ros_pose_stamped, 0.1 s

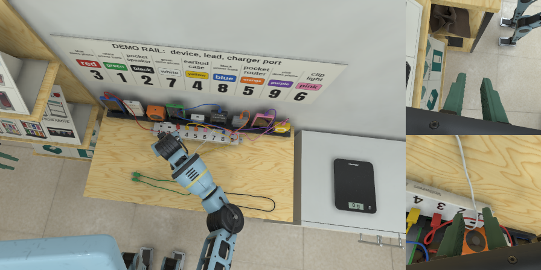R 621 -58 90, 34 23 -91, -63 78 -3, 27. L 444 480 169, -6 -41 -91, -99 12 1, 22. Base. Camera 343 -249 1123, 30 4 -95, 12 -99 0
right_pose: {position: {x: 0.6208, y: -0.0579, z: 0.0902}, orientation: {x: -0.329, y: 0.921, z: 0.054, w: 0.203}}
right_gripper: {position: 0.0268}
left_pose: {position: {x: 0.4435, y: 0.4795, z: 0.1686}, orientation: {x: 0.651, y: -0.729, z: 0.137, w: 0.163}}
left_gripper: {position: 0.0224}
base: {forward: 0.0000, left: 0.0000, turn_left: 0.000}

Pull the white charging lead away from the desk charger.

right_pose: {position: {x: 0.6227, y: -0.0569, z: 0.0882}, orientation: {x: -0.305, y: 0.928, z: 0.067, w: 0.204}}
left_pose: {position: {x: 0.4435, y: 0.4796, z: 0.1681}, orientation: {x: 0.651, y: -0.729, z: 0.137, w: 0.163}}
